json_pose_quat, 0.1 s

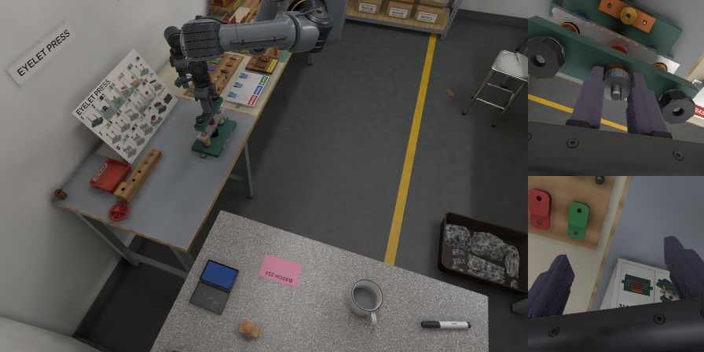R 517 -137 935, 0 0 -100, 0 100 0, 94. L 413 125 987, 0 0 -100, -25 -97 0, 27. Base. Camera 276 1129 1919, -4 -56 -83, -99 13 -4
{"right": {"position": [0.517, -0.137, 0.935], "rotation": [0.000, 0.000, 1.000, 0.000], "gripper": 0.094}, "left": {"position": [0.413, 0.125, 0.987], "rotation": [0.001, -0.992, 0.128, 0.001], "gripper": 0.027}, "base": [0.000, 0.000, 0.000]}

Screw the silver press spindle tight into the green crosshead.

{"right": {"position": [0.516, -0.138, 0.935]}, "left": {"position": [0.413, 0.124, 0.987], "rotation": [0.001, -0.933, 0.361, 0.000], "gripper": 0.017}}
